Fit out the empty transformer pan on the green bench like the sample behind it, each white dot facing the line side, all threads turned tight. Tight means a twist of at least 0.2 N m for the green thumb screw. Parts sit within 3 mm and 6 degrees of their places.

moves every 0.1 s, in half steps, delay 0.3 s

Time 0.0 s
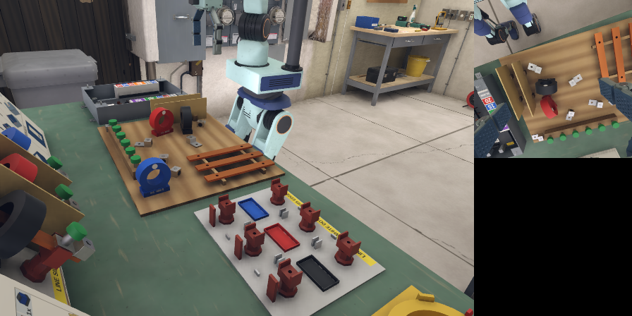C529 R479548512500600500548500412138e516450587

hold
B500501500
B500503500
B501507501
B501510501
B501514502
B501517502
B502520502
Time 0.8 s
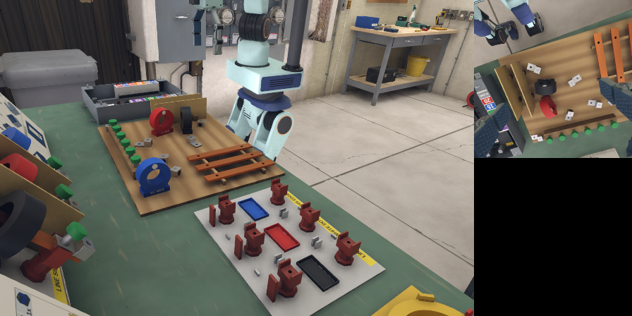C529 R480548511500600500548500412138e516450586

B502522502
B502525503
B503528503
B503531503
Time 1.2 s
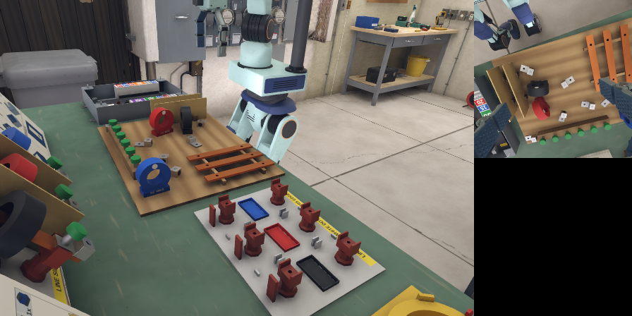C529 R483548505500600500548500412138e519450580

B503533503
B503534504
B503536504
B503537504
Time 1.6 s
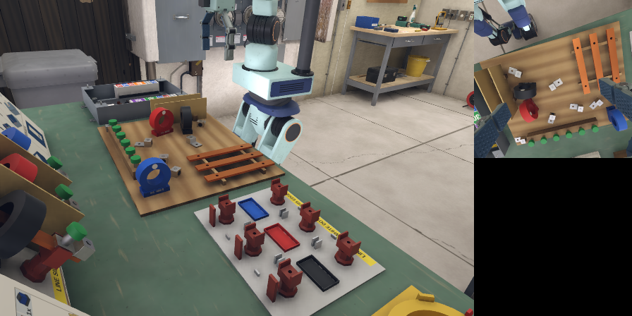C529 R489548493500600500549500413138e524450569

B503538504
B503539504
B504539504
B504540504
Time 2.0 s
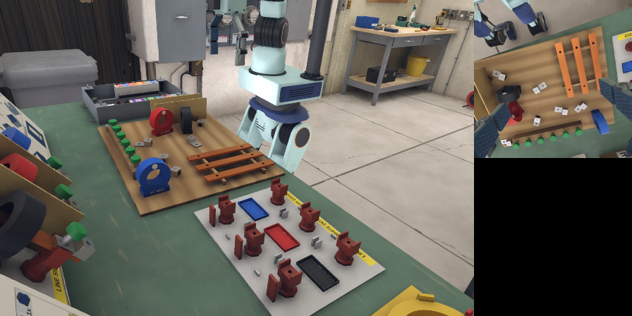C529 R496548479500600500550500413138e531450555

B503539504
B503539505
B503538505
B503537504
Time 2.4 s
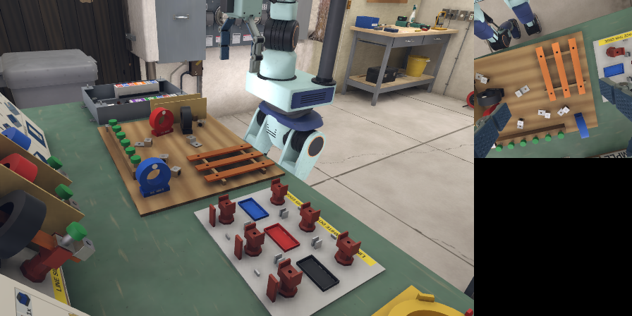C529 R505548463500600500551500414138e539450539

B503536503
B503534503
B503532504
B503530504
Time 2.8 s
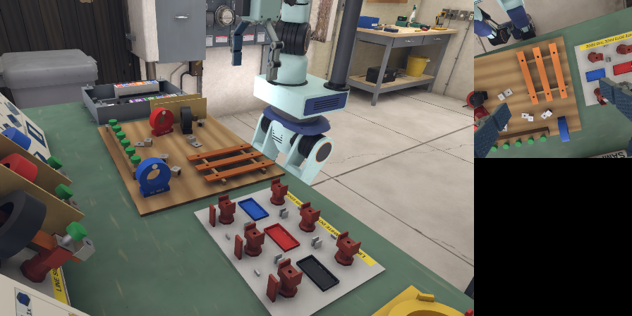C529 R514548447500600500552500415138e546450524

B503528503
B502525502
B502523502
B502520502
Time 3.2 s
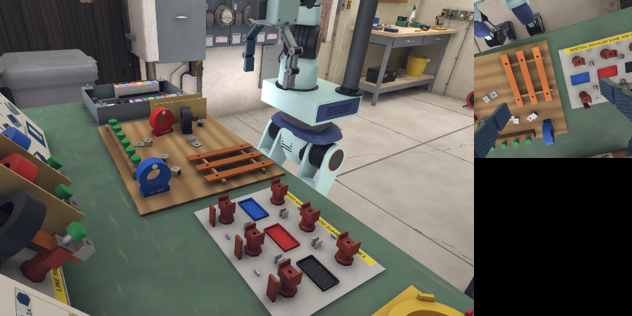C529 R521548434500600500553500415138e553450511

B502517502
B501513502
B501510501
B500507501
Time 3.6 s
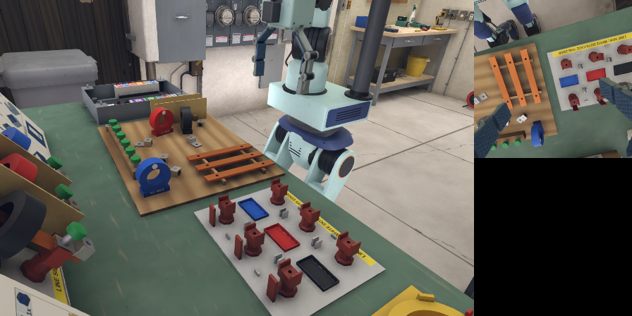C529 R526548425500600500554500416138e558450502

hold
hold
hold
hold
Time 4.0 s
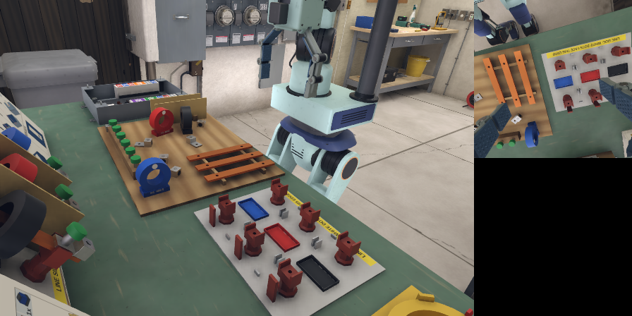C529 R529548420500600500554500416138e560450498

hold
R493492500
R479490501
R448512500
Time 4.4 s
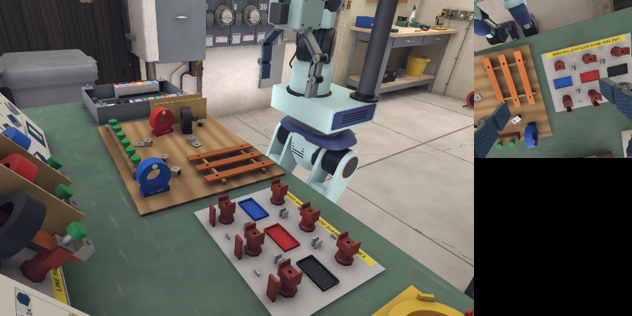C529 R529548420500600500554500416138e560450498

R419540500500500500460
R397556499500500500460
R387560499500500500460
R385562498500500500460
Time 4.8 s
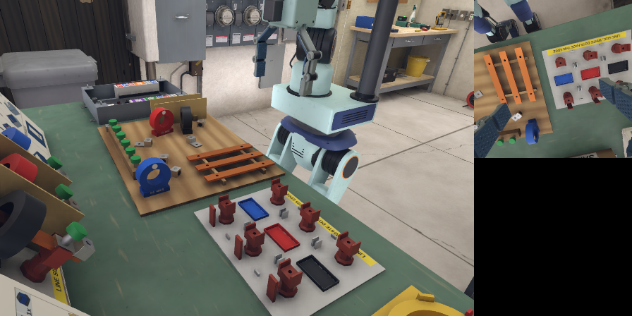C529 R524548421500600500554500416138e559450496

R383564499498502501460
R383564499498502501460
R382562502499500503461
R381564500499500503500
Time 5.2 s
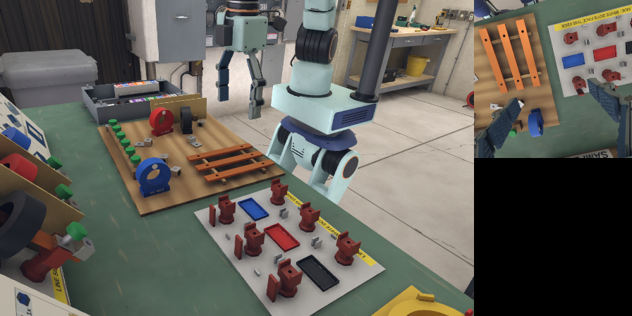C529 R501561420501600501554500416105e548455484

R385562498
R399556498
R416546499498500501500
R442530499
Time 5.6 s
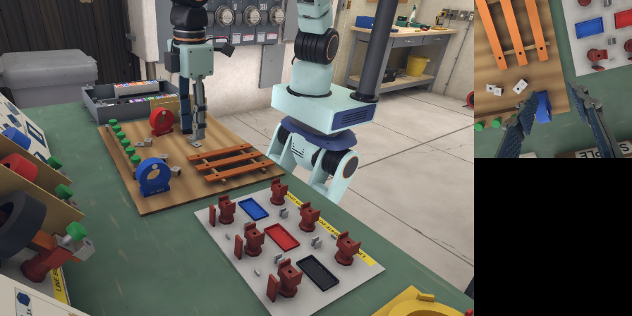C529 R475575420501600501554500416052e532464472

R464518499
R482510497
R489506498
hold
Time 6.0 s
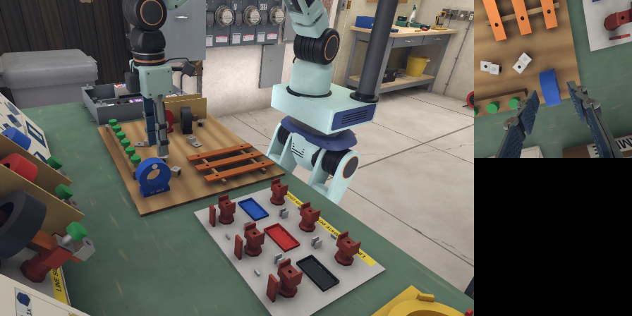C529 R457585420502600501554500416051e519475467

hold
hold
R501514502
R501528502501500502500
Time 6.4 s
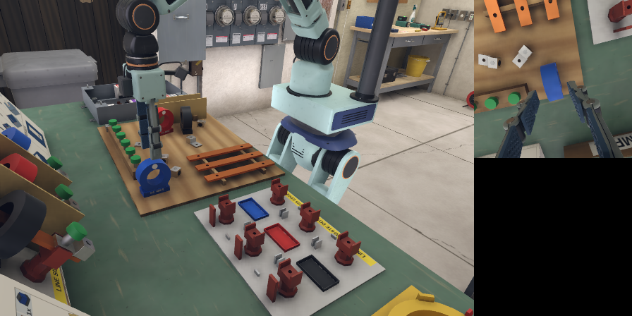C529 R454586420501600501554500416051e517477466

R501540502
R500540500
R500534500
R500522500
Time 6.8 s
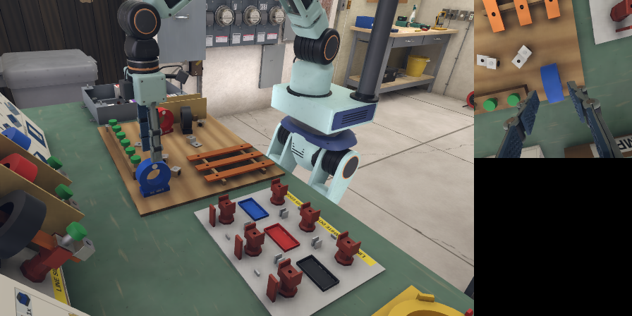C529 R454589420500600501554501416051e517477465

R502512499
R500506500
R500504500
hold
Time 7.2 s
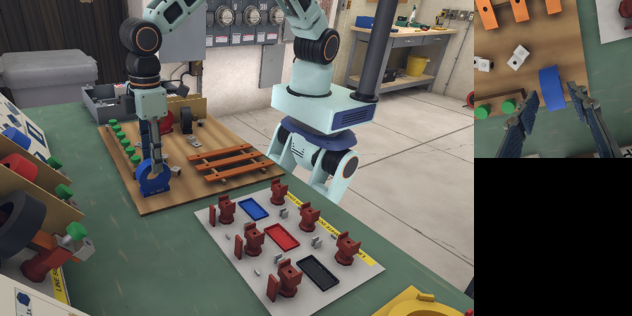C529 R454596420500600501554501416051e515480464

hold
R500500500500500500460
R500500500500500500460
R500500500500500500460
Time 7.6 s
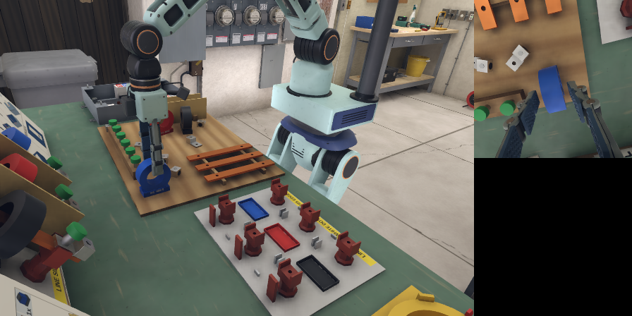C529 R454597420500600501554501416051e515480463

R500500500500500500460
hold
hold
hold
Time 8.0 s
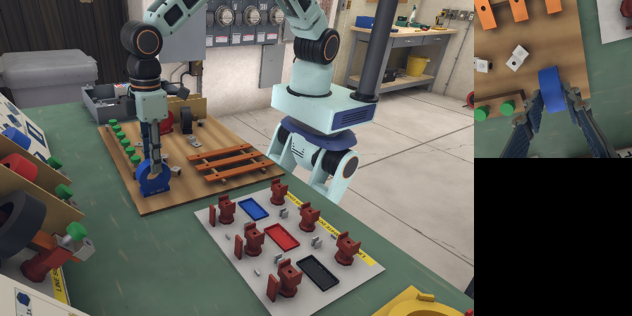C529 R454597420500600501554501416029e515480463

hold
R502482499
R508466497500494500500
R531458492498478501500
R558458487500460500500
R582458480500442500500
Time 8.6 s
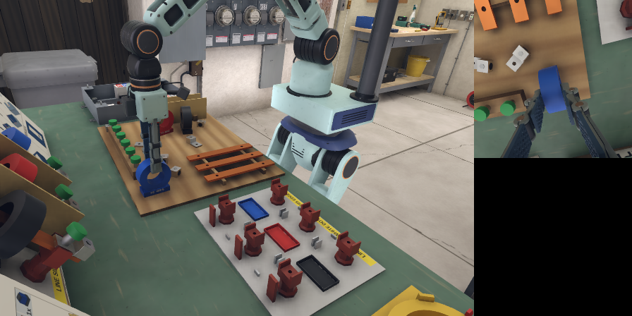C529 R454597420500600501554501416029e515480464

R596458476500430500500
R604460476500424500500
R605460475502426499500
R605458475501426497500
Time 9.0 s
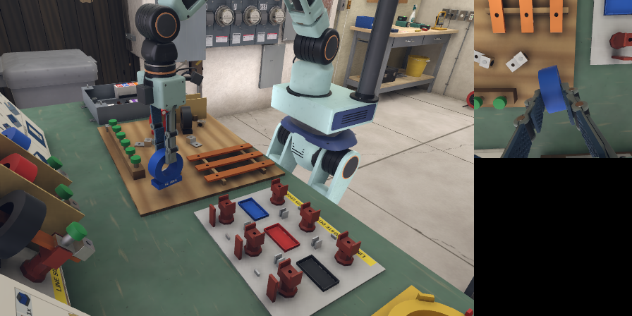C529 R465588417500600501575501434029e522472467

R605460475501424497500
R604466476500424500500
R603478475500428500500
R589512479501438497500
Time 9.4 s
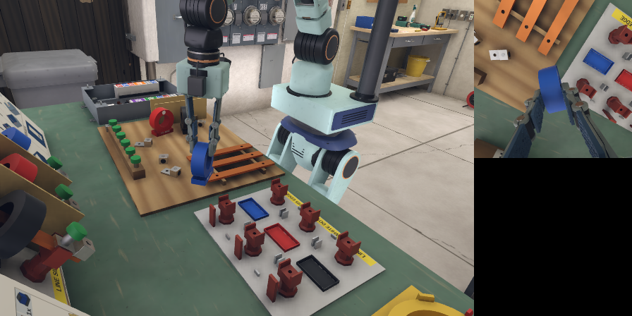C529 R488580412499600501599501484029e533464473

R570546483501448497500
R545570488501468497500
R523572492500484500500
R509558499500494500500
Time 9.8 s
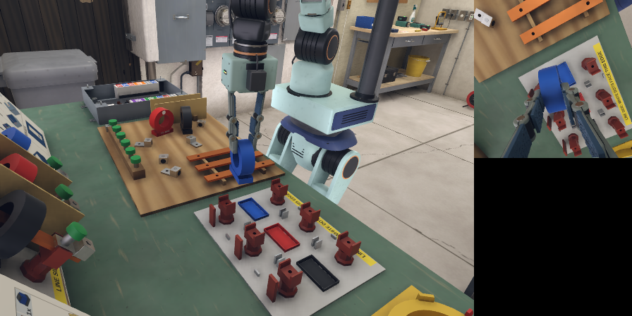C529 R509577407499600501593501536029e539460475

R501536502
R500516500
R500506500
hold
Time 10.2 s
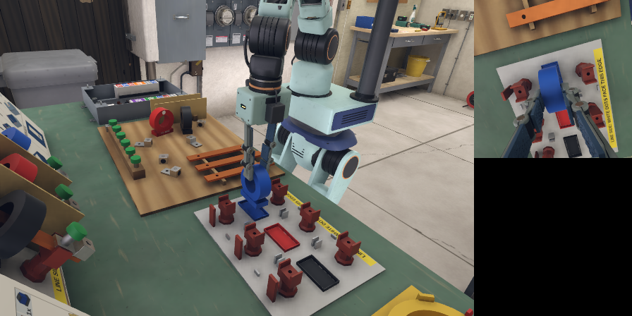C529 R516592406499600501586500551029e537464469

R500498500
R500498500
hold
hold
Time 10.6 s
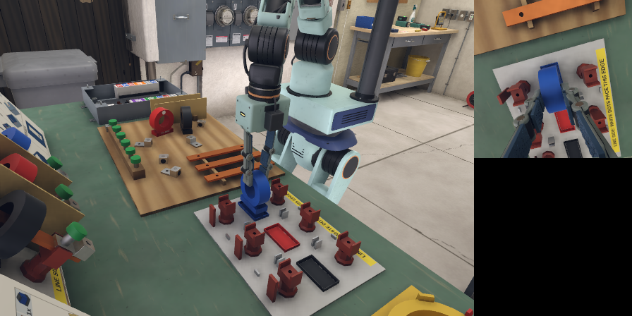C529 R516595406500600501586500551029e536465467

R501504502
R501512502
R500516500
R500512500
R500508500
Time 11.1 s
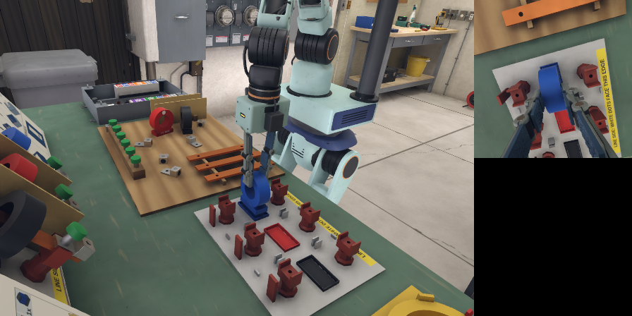C529 R516596406500600501586500551029e536465467

hold
R500500500
hold
hold
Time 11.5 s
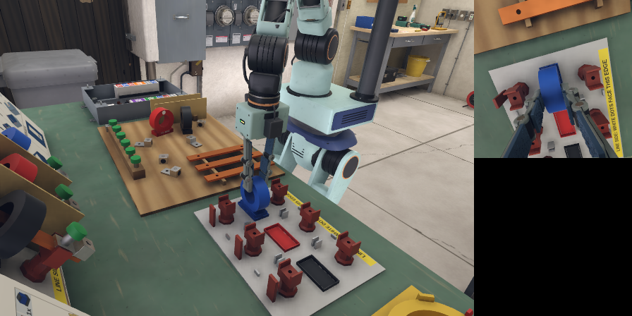C529 R516599406500600501586500551030e535467465

R500502500500500500514
hold
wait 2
R500490500
R500470500
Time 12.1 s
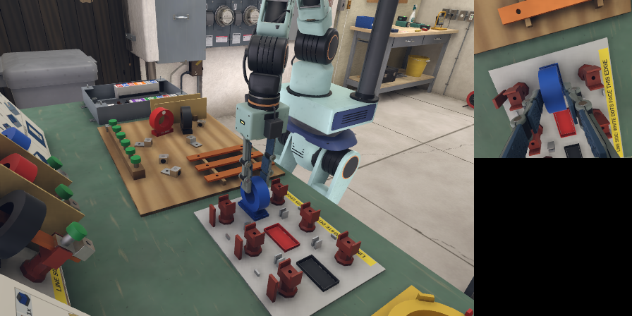C529 R516599406499600501586500551042e535467465

R497446507
R492428517
R481436541500502500500
R465462572500506500500
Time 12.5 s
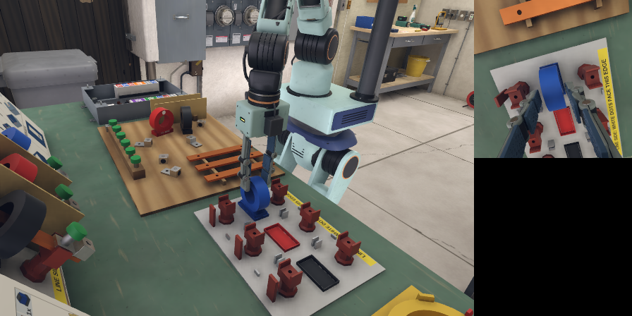C529 R516596406500600501586500551044e535466467

R454486596502508499500
R448498607502508499500
R445502611500506500508
R446504613500506500500
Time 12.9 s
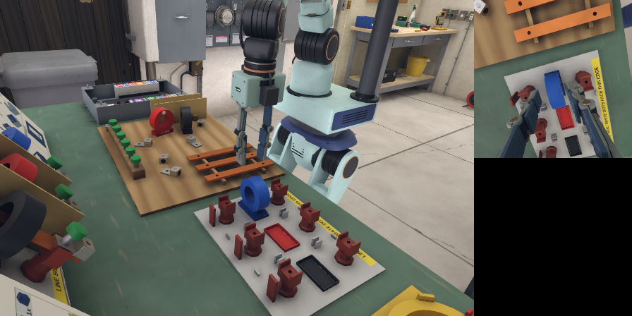C529 R512584414499600500587501550044e539459478

R446504613502508499500
R446504613502510499500
R444504612501508502500
R445504611501508502500
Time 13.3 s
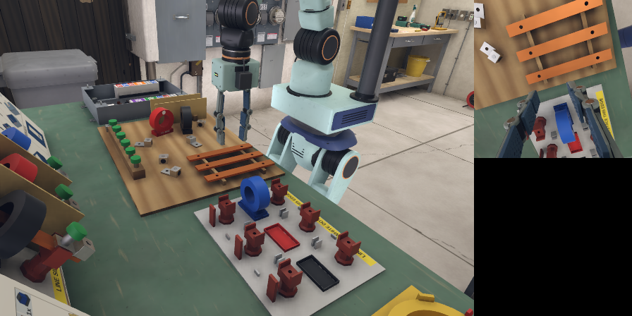C529 R500584438500600500589500545052e541455490

R445502611503508501500
R445502611503508501500
R446504613502508499500
R446504613500508500500
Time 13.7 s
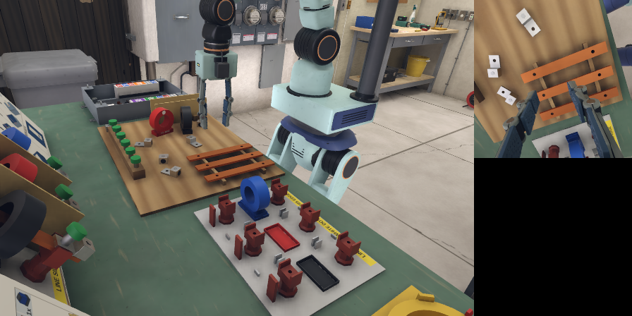C529 R488585462500600500592500539052e541453498

R445502611501508502500
R445502611503508501500
R451504601503506501500
R460504585501506502500
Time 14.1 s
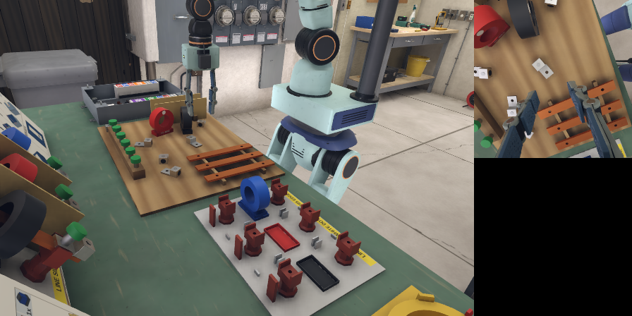C529 R476585487501600500594499534052e537454504

R471502562501504502500
R481500541
R488500522503502501500
R493500512
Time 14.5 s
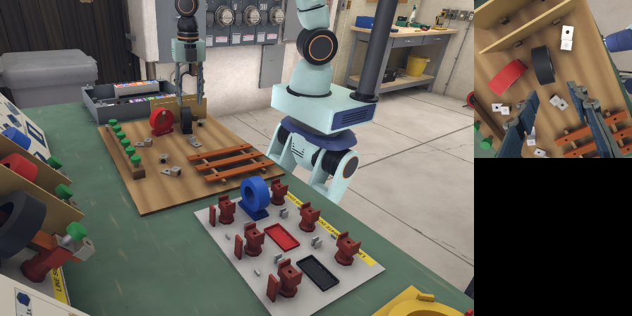C529 R466586508501600500596499529052e530456509

hold
R498500501500500500500
hold
hold
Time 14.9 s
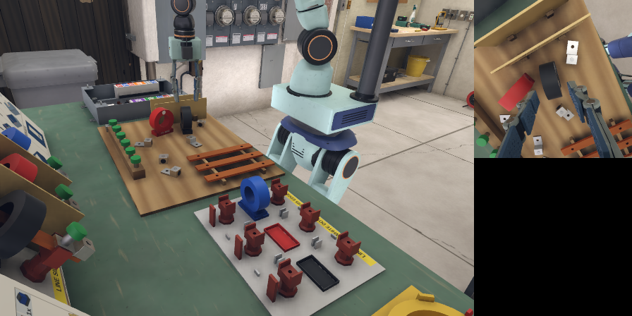C529 R463586514501600501596499527052e528457511

hold
R500514500
R498530501
R498540501e472514494
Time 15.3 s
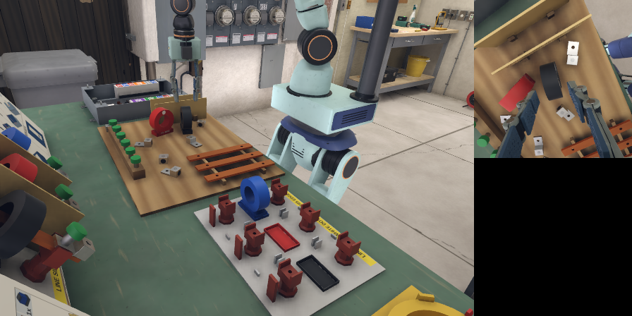C529 R462586515501600501596499527052e528457511

R500542500
R500534500
R500522500
R500512500
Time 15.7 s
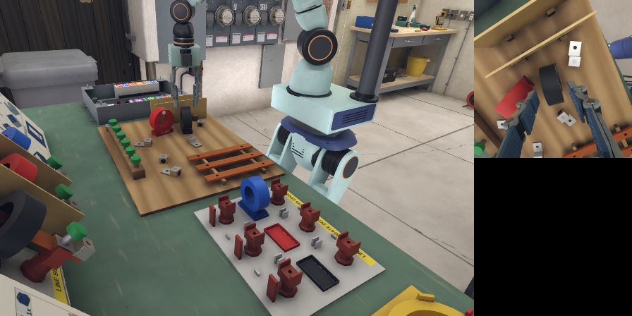C529 R462593515501600501596499527052e524459510

R499508498
hold
hold
R500498500500498500460
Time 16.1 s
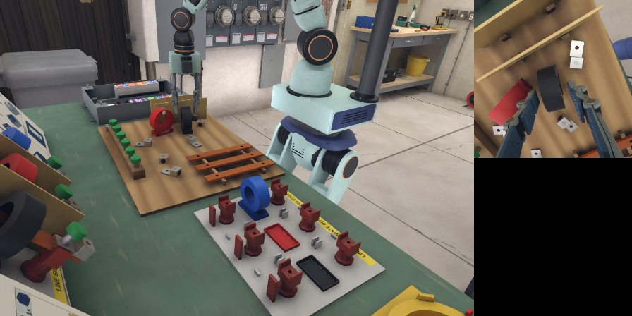C529 R462597515501600501596499527052e520461510

R500500500500498500460
R500500500500500500460
hold
hold
hold
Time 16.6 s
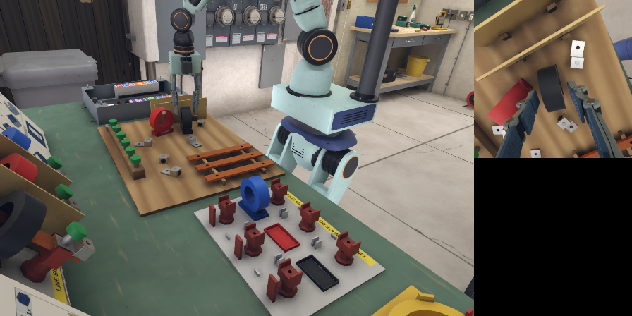C529 R462597515501600501596499528052e520461510

R500500500500500500460
R500500500500500500460
hold
hold
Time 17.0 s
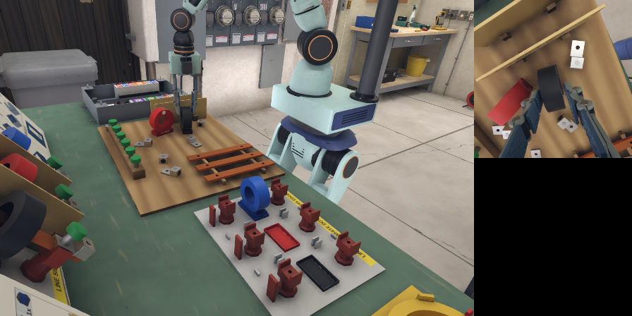C529 R462597515501600501596499528033e520461510

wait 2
R502480499
R504460495
R515446471
R528444444500498500500
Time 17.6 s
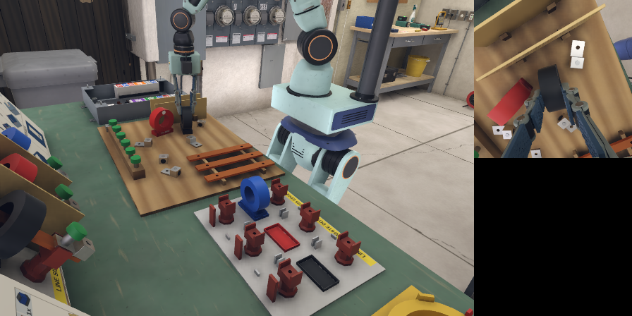C529 R462597515501600501596499528029e520461510

R543456415500494500500
R553470397500494500500
R559478391500494500500
R558478387
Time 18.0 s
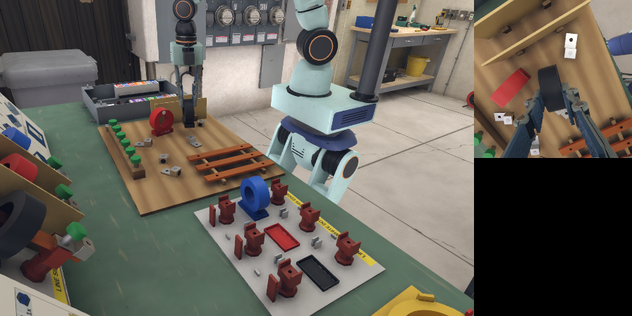C529 R465588509500600501596499528029e529457508

R557478390497496499500
R559478388497494499500
R557478390500494500500
R557478390500494500500
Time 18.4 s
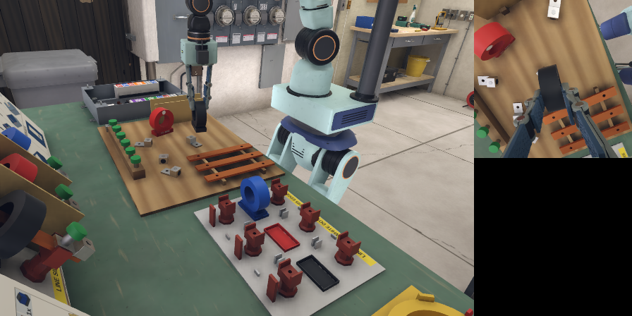C529 R477582486500600501595500532029e540453503

R558478387499494498500
R557478390497494499500
R557480390497494499500
R557478390
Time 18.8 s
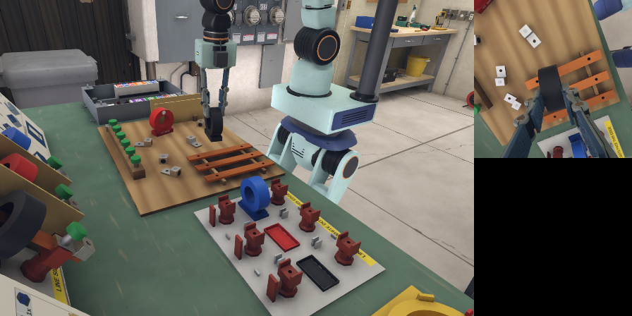C529 R490578462499600501593500536029e546452500

R556478388499496498500
R556478391499494498500
R556478388497494499500
R559476388498494501500
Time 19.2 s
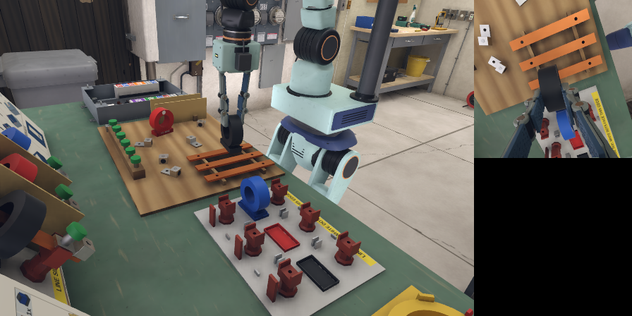C529 R503574438499600501592500540029e547452494

R559478388498494501500
R556478388497494499500
R556478388497494499500
R559478388
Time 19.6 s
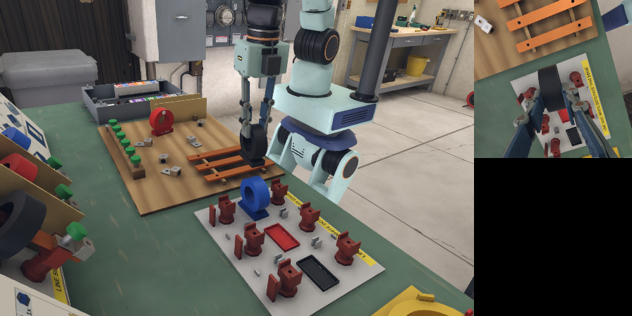C529 R515570414499600502590500543029e544456484

R557484390497496499500
R557492390497494499500
R554516392497494499500
R551542401497496499500
